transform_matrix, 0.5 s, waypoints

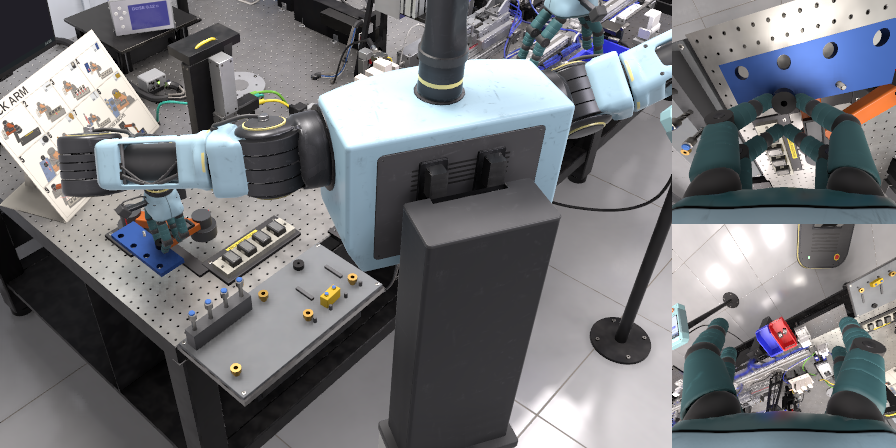R 289 -348 496, 0 0 -100, 0 100 0, 112, tips 19 -66 131, 19 66 131, -19 66 131, -19 -66 131. L 442 383 115, 0 1 -100, 96 28 0, 18, tips 19 17 131, 19 -17 131, -19 -6 127, -19 6 127. Base. Camera -758 396 1180, 71 -22 -67, -30 -95 0
right matrix: -1.000 0.000 -0.002 0.289 0.000 1.000 0.002 -0.348 0.002 0.002 -1.000 0.496; gripper: 0.112; thumb: 0.019 -0.066 0.131; index: 0.019 0.066 0.131; middle: -0.019 0.066 0.131; ring: -0.019 -0.066 0.131
left matrix: -0.278 0.960 0.000 0.442 0.960 0.278 0.007 0.383 0.007 0.002 -1.000 0.115; gripper: 0.018; thumb: 0.019 0.017 0.131; index: 0.019 -0.017 0.131; middle: -0.019 -0.006 0.127; ring: -0.019 0.006 0.127
base: 0.000 0.000 0.000

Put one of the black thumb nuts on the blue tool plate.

right matrix: -1.000 0.000 -0.002 0.290 0.000 1.000 0.002 -0.347 0.002 0.002 -1.000 0.497
left matrix: 0.876 0.482 0.002 0.419 0.482 -0.876 0.002 0.392 0.002 -0.001 -1.000 0.113; gripper: 0.003; thumb: 0.019 0.007 0.127; index: 0.019 0.000 0.124; middle: -0.019 -0.001 0.125; ring: -0.019 0.001 0.125
